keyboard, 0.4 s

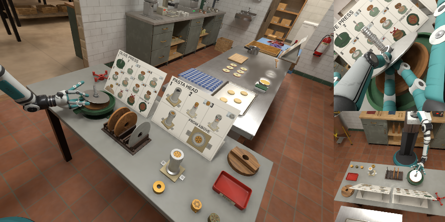R -368 625 810, 89 2 45, -4 100 3, 0, tips 0 -7 147, 99 -32 140, 6 6 147, -4 8 146, -100 -33 140. Base. Camera 739, 9 63 77, 99 -14 0

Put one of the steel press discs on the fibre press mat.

> a1 thumb 0 -25 18 middle 15 19 17 ring -12 19 17
